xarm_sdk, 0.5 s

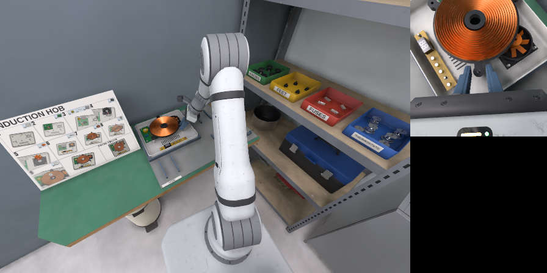R 603 -21 51, 21 52 -83, 93 -38 0, 25. Base. Camera -5 117 648, 60 -27 -75, -41 -91 0
arm.set_servo_cartesian([603.1, -21.3, 51.2, -179.7, -33.7, 67.7])
arm.set_gripper_position(196)
base.move(0.0, 0.0, 0.0)

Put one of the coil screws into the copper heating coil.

arm.set_servo_cartesian([600.5, -26.8, 64.1, -179.7, -33.5, 67.7])
base.move(0.1, 0.0, 0.0)
